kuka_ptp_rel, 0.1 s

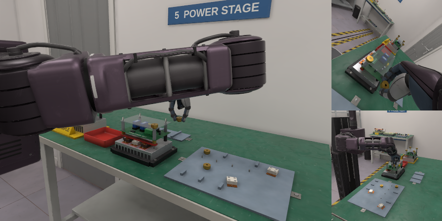R joints 102 46 -101 84 129 -67 -60, 517 -133 135, 0 0 -100, 0 100 0, 14, tips 12 26 104, 19 51 105, 6 53 105, -8 36 47, -18 35 42. Torso joints 564. Base. Camera -59 -476 324, 80 55 -24, 57 -82 2

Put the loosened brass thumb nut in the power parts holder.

PTP_REL {A1 -0.59, A2 2.83, A3 -1.84, A4 2.93, A5 -3.59, A6 5.03, A7 5.78}
GRIP(0.3)
